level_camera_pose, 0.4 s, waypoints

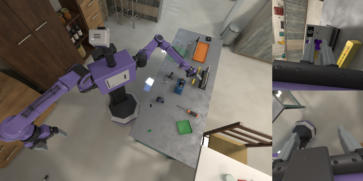R -412 660 53, 17 98 -13, -82 7 -56, 94. L 603 1024 642, 76 43 -49, -39 90 19, 18. Base. Camera 1119, -1 89 45, 100 1 0
R397665263517598487418507444094 L651756411576543451461590519018 B500500500

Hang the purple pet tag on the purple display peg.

R397665263517598488418507444094 L658761413580536451470593518016
